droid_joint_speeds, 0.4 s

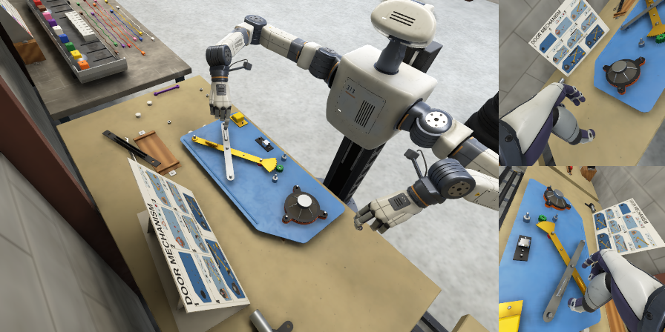R joints 106 77 -98 109 114 -62 -32, 489 -302 133, 3 0 -100, 51 86 2, 47, tips 15 4 124, 15 90 126, 7 43 74, -10 40 66, -22 39 59. L joints 67 88 -47 132 90 -70 21, 420 304 160, 0 -1 -100, -91 42 0, 60, tips 15 -9 125, 24 -85 125, 6 -84 125, -10 -40 66, -22 -39 59. Torso joints 616. Base. Camera 944 354 826, -43 -47 -77, -78 62 6

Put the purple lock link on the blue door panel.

[0.01, -0.02, 0.00, 0.02, -0.02, 0.00, 0.05, 0.51, 0.000, 0.000, 0.000, 0.000, 0.000, 0.000, 0.000, 0.000, 0.000, 0.000, 0.000, 0.000, 0.000, 0.000, 0.000, -0.02, 0.05, -0.01, -0.01, 0.03, 0.05, -0.04, 0.37, 0.000, 0.000, 0.000, 0.000, 0.000, 0.000, 0.000, 0.000, 0.000, 0.000, 0.000, 0.000, 0.000, 0.000, 0.000, 0.000, -0.003, -0.198, 0.000]
